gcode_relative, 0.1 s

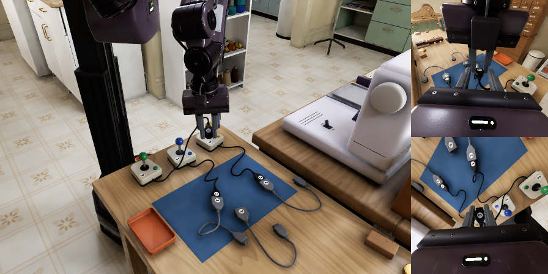R 370 -430 135, 9 -1 -100, -99 -10 -8, 21. L 366 -399 144, 12 -94 -32, -99 -10 -9, 40. Camera 423 -1068 604, -8 80 -60, 99 10 1

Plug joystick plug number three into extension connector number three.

T1 G91 G1 X0.0 Y0.0 Z0.0 A0.0 B0.0 C0.0 S0.0
T2 G91 G1 X0.5 Y-1.1 Z-4.3 A-0.2 B-0.2 C0.2 S39.7
